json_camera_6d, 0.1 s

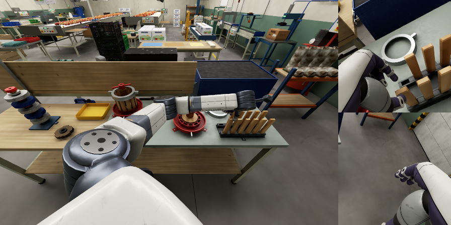R 612 155 -23, 0 74 68, 76 -44 48, 96, tips 15 -12 123, 21 106 124, 4 106 125, -13 107 122, -28 104 102. L 361 21 671, 24 71 66, 0 68 -74, 15, tips 15 -26 124, 15 -68 125, 6 -44 74, -10 -40 66, -22 -39 59. Head 50 43. Camera 647, 0 -74 -68
{"right": {"position": [0.612, 0.155, -0.023], "rotation": [-0.649, -0.515, 0.561, 0.761, -0.438, 0.478], "gripper": 0.096, "thumb": [0.015, -0.012, 0.123], "index": [0.021, 0.106, 0.124], "middle": [0.004, 0.106, 0.125], "ring": [-0.013, 0.107, 0.122], "little": [-0.028, 0.104, 0.102]}, "left": {"position": [0.361, 0.021, 0.671], "rotation": [0.970, -0.179, -0.162, 0.002, 0.677, -0.736], "gripper": 0.015, "thumb": [0.015, -0.026, 0.124], "index": [0.015, -0.068, 0.125], "middle": [0.006, -0.044, 0.074], "ring": [-0.010, -0.040, 0.066], "little": [-0.022, -0.039, 0.059]}, "head": [0.865, 0.742]}

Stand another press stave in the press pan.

{"right": {"position": [0.612, 0.155, -0.022], "rotation": [-0.647, -0.515, 0.562, 0.762, -0.437, 0.477], "gripper": 0.096, "thumb": [0.015, -0.012, 0.123], "index": [0.021, 0.106, 0.124], "middle": [0.004, 0.106, 0.125], "ring": [-0.013, 0.107, 0.122], "little": [-0.028, 0.104, 0.102]}, "left": {"position": [0.361, 0.038, 0.686], "rotation": [0.971, -0.178, -0.161, 0.002, 0.677, -0.736], "gripper": 0.009, "thumb": [0.015, -0.029, 0.124], "index": [0.015, -0.063, 0.125], "middle": [0.006, -0.044, 0.074], "ring": [-0.010, -0.040, 0.066], "little": [-0.021, -0.039, 0.059]}, "head": [0.863, 0.742]}
